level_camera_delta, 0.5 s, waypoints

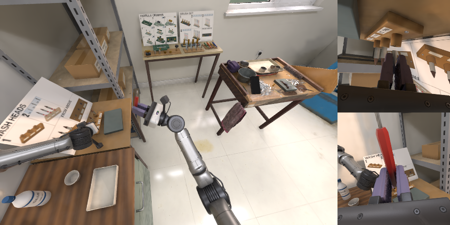R -133 368 288, -92 -30 25, 26 0 97, 13. L -454 564 308, -44 60 67, -84 -1 -54, 8. Base. Camera 1434, 0 81 59, 100 0 0

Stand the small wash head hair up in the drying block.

R499500500500500500488 L500514500501500500492 B500500500
